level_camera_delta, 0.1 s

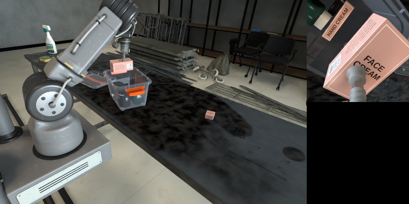R -155 301 1002, -10 99 6, -99 -11 13, 0. Base. Camera 518, 1 48 87, 100 -2 0

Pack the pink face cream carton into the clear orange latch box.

R501526502499500500500
